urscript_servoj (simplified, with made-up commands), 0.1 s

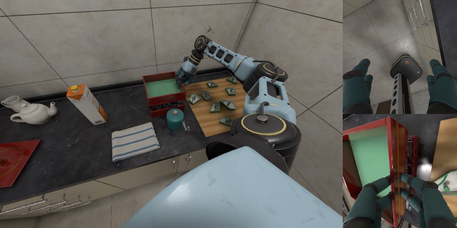R joints 63 76 -58 74 -71 84 -70, 502 -445 885, 18 44 -88, -37 -80 -48, 2, tips 18 -9 131, 19 9 130, -19 9 130, -19 -9 131. L joints 115 109 -96 133 -84 108 -23, 289 405 940, 0 0 -100, 67 -74 0, 112, tips 19 66 131, 19 -66 131, -19 -66 131, -19 66 131. Torso joints 605. Base. Head -40 52. Camera 111 -50 1298, 47 -40 -78, -64 -77 0
right: servoj([1.1014, 1.3217, -1.0181, 1.2968, -1.2321, 1.4659, -1.2147])
right: rq_move(251)
right: set_thumb([0.018, -0.009, 0.131])
right: set_index([0.019, 0.009, 0.130])
right: set_middle([-0.019, 0.009, 0.130])
right: set_ring([-0.019, -0.009, 0.131])
left: servoj([2.0021, 1.9059, -1.6758, 2.3241, -1.4635, 1.8828, -0.3937])
left: rq_move(0)
left: set_thumb([0.019, 0.066, 0.131])
left: set_index([0.019, -0.066, 0.131])
left: set_middle([-0.019, -0.066, 0.131])
left: set_ring([-0.019, 0.066, 0.131])
set_torso([0.605])
set_base([0.000, 0.000, 0.0000])
set_head([-0.6990, 0.9000])

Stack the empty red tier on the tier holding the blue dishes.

right: servoj([1.0471, 1.3230, -1.0304, 1.2844, -1.2086, 1.4030, -1.2579])
right: rq_move(255)
right: set_thumb([0.018, 0.018, 0.113])
right: set_index([0.019, -0.028, 0.102])
right: set_middle([-0.019, -0.027, 0.104])
right: set_ring([-0.019, 0.029, 0.100])
left: servoj([2.0019, 1.9083, -1.6759, 2.3251, -1.4644, 1.8828, -0.3953])
set_base([0.000, 0.000, 0.0001])
